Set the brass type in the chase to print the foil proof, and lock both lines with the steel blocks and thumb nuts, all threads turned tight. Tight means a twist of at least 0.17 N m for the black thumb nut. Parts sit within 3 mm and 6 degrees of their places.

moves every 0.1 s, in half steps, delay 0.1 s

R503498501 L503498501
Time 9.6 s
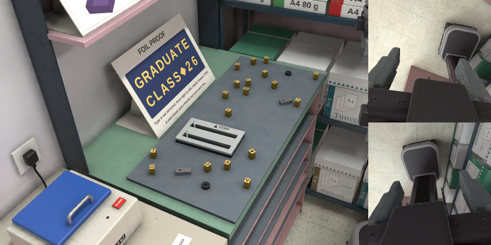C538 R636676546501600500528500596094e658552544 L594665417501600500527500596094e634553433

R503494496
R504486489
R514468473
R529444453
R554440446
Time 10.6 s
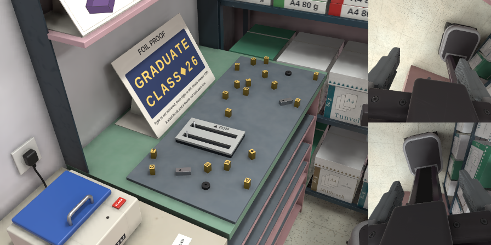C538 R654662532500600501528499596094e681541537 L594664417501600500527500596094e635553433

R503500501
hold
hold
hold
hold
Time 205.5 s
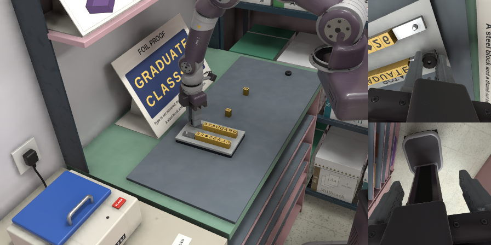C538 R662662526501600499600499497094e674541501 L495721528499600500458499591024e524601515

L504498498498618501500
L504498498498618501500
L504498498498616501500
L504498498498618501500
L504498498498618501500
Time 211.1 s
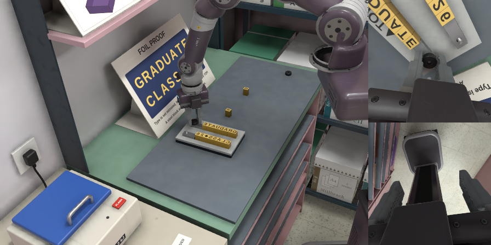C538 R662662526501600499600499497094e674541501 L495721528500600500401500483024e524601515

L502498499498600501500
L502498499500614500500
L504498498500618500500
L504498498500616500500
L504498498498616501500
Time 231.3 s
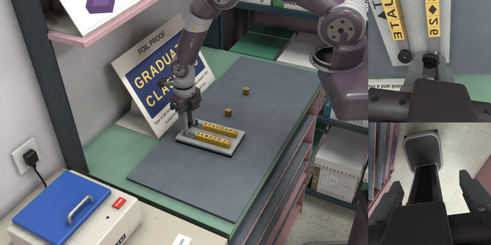C538 R662662525500600499600500497094e674541501 L488718517501600500438501422024e520599506

L497500499498498501500
hold
hold
hold
hold
hold
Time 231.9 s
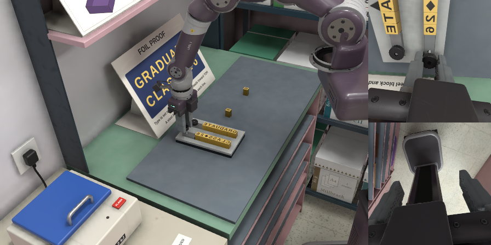C538 R662662526501600499600499497094e674541501 L488718517500600499440500420024e520600506

L504498500
hold
L504498498
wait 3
L504502498
L505506497
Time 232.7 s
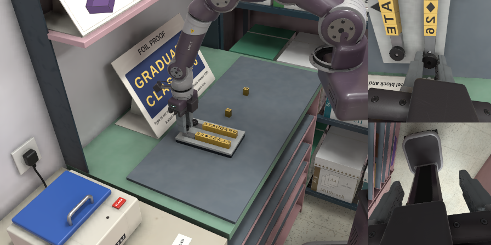C538 R662662526500600499600499497094e674541501 L488718517500600499440500420024e520600506

L506508495
L506508495
L505508497
L504508498
L502508499
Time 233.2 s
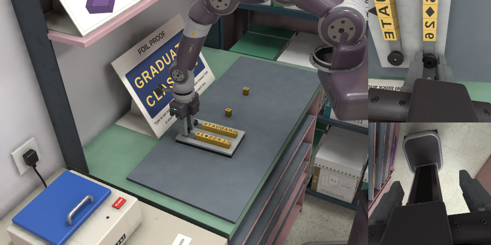C538 R662662526500600499600499497094e674541501 L489721516500600500440500420024e520602506

L504506498500500500500
hold
hold
L502502499500518500506
L502500499500540500500
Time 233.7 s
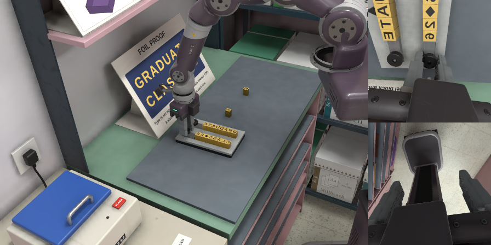C538 R662662526500600499600500497094e674541501 L489721516500600500440500420024e520602506

L502500499500570500500
L502500499500596500500
L504500500500606500500
L504500500498610501500
L504500500498612501500
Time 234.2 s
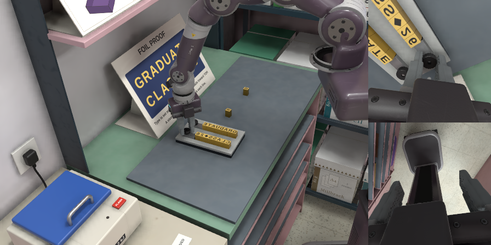C538 R662662526500600499600499497094e674541501 L489721516500600500401500488024e520602506

L504500500499612498500
L504500500499612498500
L504500500500610500500
L505500497500608500500
L505500497498610501500
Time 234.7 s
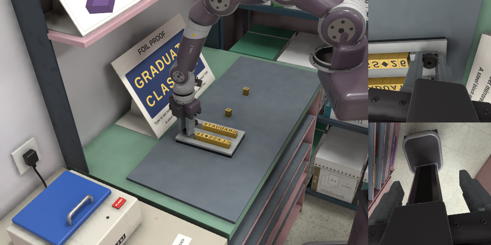C538 R662662525501600499600499497094e674541501 L489721516499600500440500580024e520602506

L505500497497612499500
L505500497499610498500
L505500497499610498500
L505498497497610499500
L505498497498610501500
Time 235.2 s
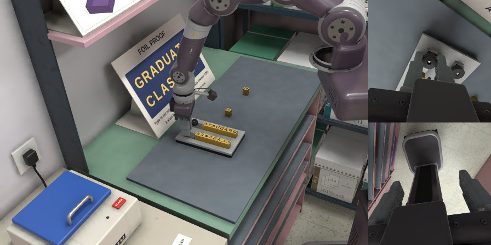C538 R662662526501600499600499497094e674541501 L489721516499600501529500596024e520602506

L505498496498612501500
L505498496497610499500
L505498496497608499500
L503498496498610501500
L503498496498610501500
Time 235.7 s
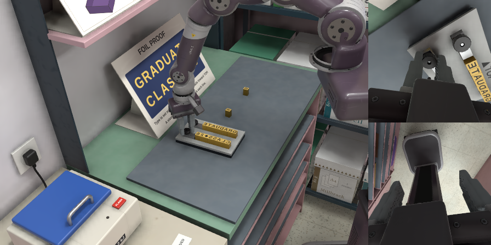C538 R662662526501600499600499497094e674541501 L489721516500600501599500514024e520602506

L503498496498610501500
L503498496498612501500
L503498496498612501500
L501498497500610500500
L501498497500608500500
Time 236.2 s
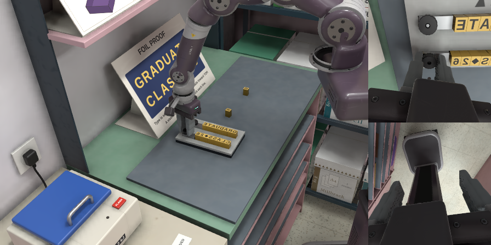C538 R662662526500600499600499497094e674541501 L489721516500600500561500421024e520602506

L501498497498604501500
L501498497498584501500
L502498499500556500510
L502498499500526500506
hold
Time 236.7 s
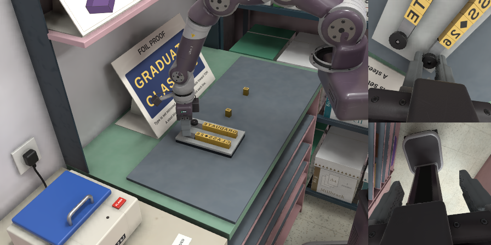C538 R662662526500600499600499497094e674541501 L489721516501600500492500400034e520602506

hold
L502498499500496500500
L504498498500482500500
L504496498500460500500
L502496499500426500500
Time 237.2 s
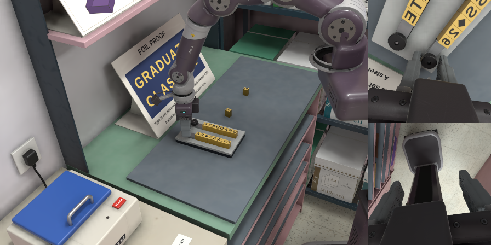C538 R662662526500600499600499497094e674541501 L489721516501600500497500400030e520602506

L502496499500398500500
L502498499500386500500
L502498499500384500500
L502498499500384500500
L502498499500384500500
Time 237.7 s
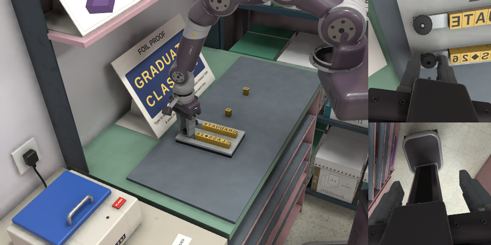C538 R662662526500600499600499497094e674541501 L489721516501600500584500445030e520602506

L502498499500382500500
L502498499500382500500
L502498499500382500500
L502498499500382500500
L503498501500384500500
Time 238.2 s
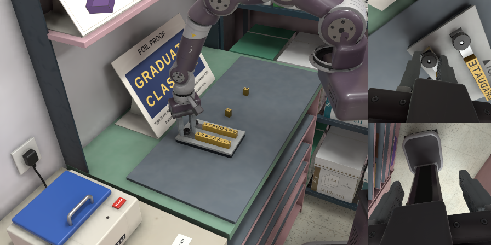C538 R662662526500600499600499497094e674541501 L489721516500600500591500541030e520602506

L503498501500384500500
L502498499501384502500
L502498499501382502500
L502498499502384499500
L502498499502384499500
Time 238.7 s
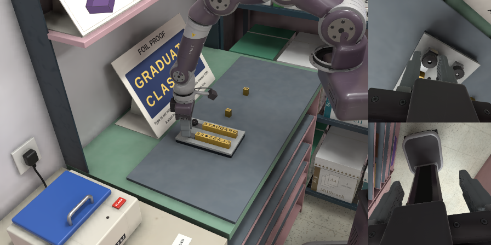C538 R662662526500600499600499497094e674541501 L489721516499600500504500600030e520602506

L502498499500382500500
L502498499500382500500
L502496499500382500500
L502496499501384502500
L502498499501384502500
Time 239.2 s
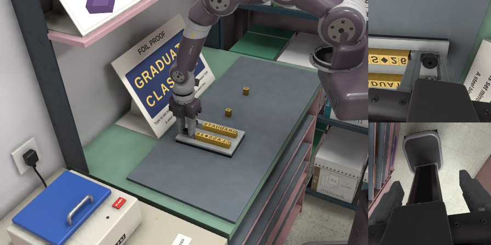C538 R662662526500600499600499497094e674541501 L489721516500600499412501548030e520602506

L502498499500388500500
L502498499500414500500
L502498499501444502491
L502498499501472502500
hold
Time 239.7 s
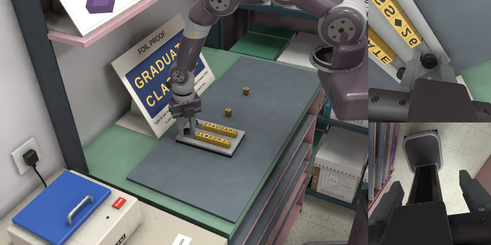C538 R662662526501600499600499497094e674541501 L489721516500600500407500464024e520602506

hold
L502498499500500500495
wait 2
L502498499500520500500
L502498499500544500500
L504498498500574500500
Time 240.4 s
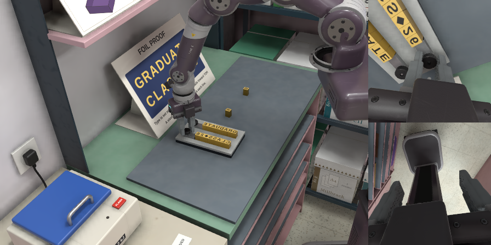C538 R662662526500600499600499497094e674541501 L489721516500600500405500470024e520602506

L504498498500600500500
L504498498499612498500
L504498500498616501500
L504498500498618501500
L504498500499616498500
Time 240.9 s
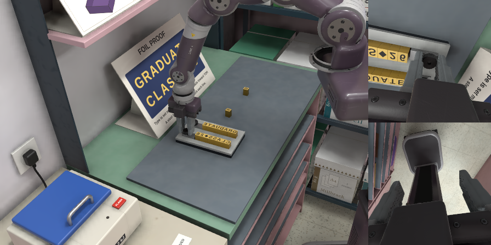C538 R662662526501600499600499497094e674541501 L489721516499600500422499563024e520602506

L504498498499616498500
L504498498499618498500
L504498498497618499500
L505498497498616501500
L505498497500618500500
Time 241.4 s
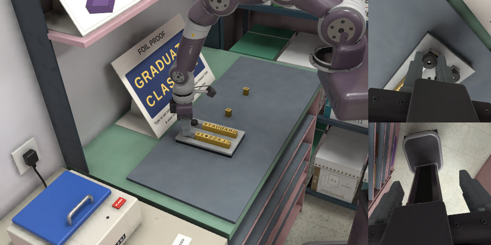C538 R662662526501600499600499497094e674541501 L489721516500600500510500599024e520602506

L505498497497618499500
L505498497497616499500
L505498497500618500500
L504498498500618500500
L503498496498616501500
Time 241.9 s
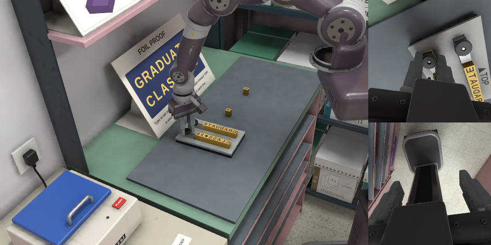C538 R662662526501600499600499497094e674541501 L489721516500600501597500524024e520602506

L503498496498618501500
L503498496498616501500
L503498496498616501500
L503498496498616501500
L503498496500618500500
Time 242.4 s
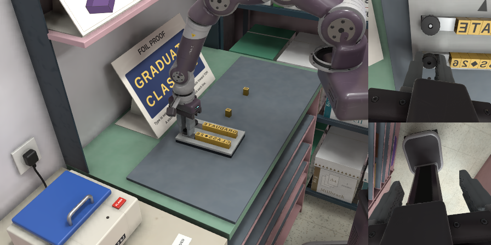C538 R662662526500600499600499497094e674541501 L489721516500600500565500424024e520602506

L503498496500612500500
L503498496498586501500
L504498498498556501510
L504498498500528500506
hold
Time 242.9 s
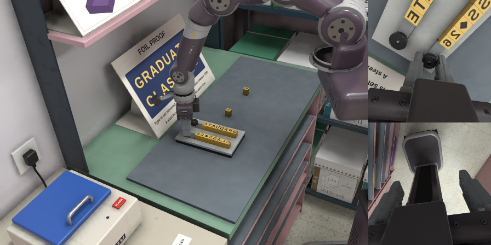C538 R662662526500600499600499497094e674541501 L489721516500600500494500400033e520602506

hold
L500498500500496500500
L500498500500480500500
L502498499500460500500
L502498499500426500500
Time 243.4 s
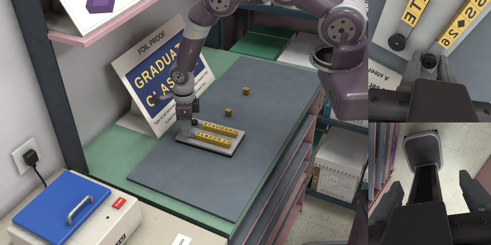C538 R662662526500600499600499497094e674541501 L489721516501600500497500400030e520602506

L502498499500398500500
L502498499500388500500
L502498499500382500500
L502498499500382500500
L502498499500382500500
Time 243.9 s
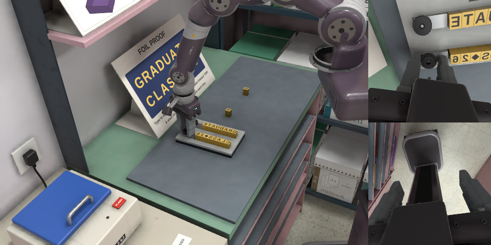C538 R662662526500600499600499497094e674541501 L489721516500600500584500445030e520602506

L502498499500384500500
L502496499500382500500
L502496499500382500500
L502498499500382500500
L502498499500384500500
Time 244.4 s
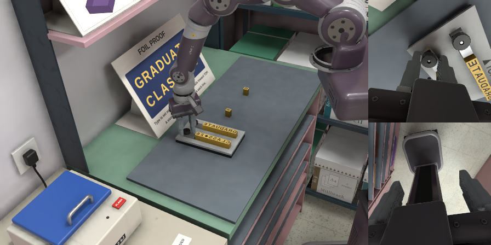C538 R662662526500600499600499497094e674541501 L489721516500600500587500550030e520602506

L502498499500382500500
L502498499501382502500
L502498499501382502500
L502498499502382499500
L502498499502382499500
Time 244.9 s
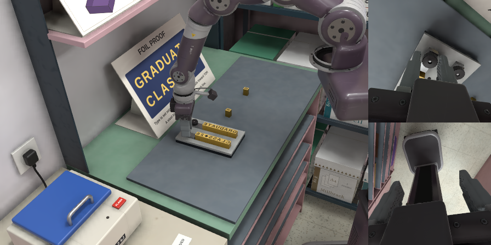C538 R662662526500600499600499497094e674541501 L489721516499600499505501600030e520602506

L502498499500384500500
L503498501500384500500
L503498501501384502500
L502498499501382502500
L502498499500382500500
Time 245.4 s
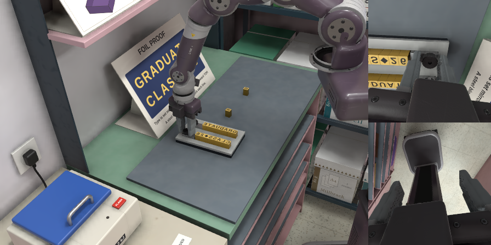C538 R662662526500600499600499497094e674541501 L489721516500600499413500549030e520602506

L502498499502388499500
L502498499501414502500
L502498499500444500491
L502498499500474500500
L502498499500490500500
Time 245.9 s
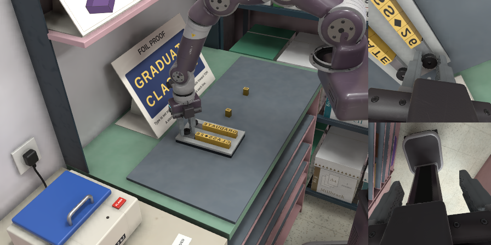C538 R662662526501600499600499497094e674541501 L489721516500600500407500462025e520602506

hold
L504498498500502500495
hold
L504498498500500500500
L502498499500502500500
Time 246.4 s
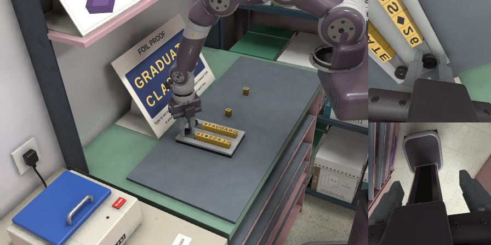C538 R662662526501600499600499497094e674541501 L489721516500600500408500461024e520602506

L502498499500518500500
L502498499500542500500
L502498499500574500500
L504498498500602500500
L504498498500612500500
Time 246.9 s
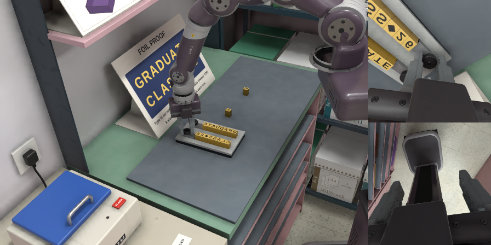C538 R662662526500600499600499497094e674541501 L489721516500600500400500492024e520602506

L504498498500614500500
L504498498500616500500
L504498498498618501500
L504498498498618501500
L504498498500616500500
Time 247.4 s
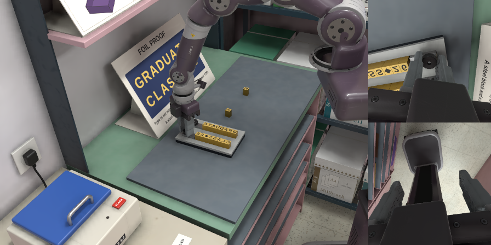C538 R662662526501600499600499497094e674541501 L489721516499600500457500590024e520602506

L504498498499616498500
L505498497499616498500
L505498497498618501500
L505498497498618501500
L505498497497616499500
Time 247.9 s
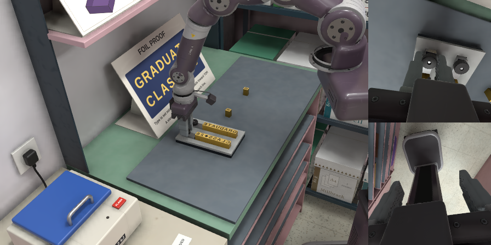C538 R662662526501600499600499497094e674541501 L489721516499600501552500585025e520602506

L505498497497616499500
L504498498500618500500
L503498496500618500500
L503498496498616501500
L503498496498618501500
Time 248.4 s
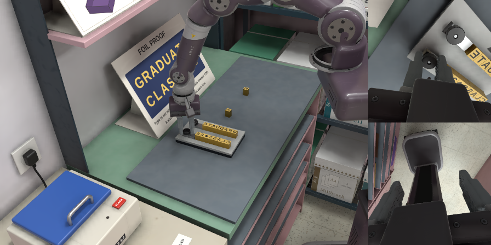C538 R662662526500600499600499497094e674541501 L489722516500600501598500481024e520602506

L503498496498618501500
L503498496500618500500
L503498496500618500500
L503498496498610501500
L503498496498586501500
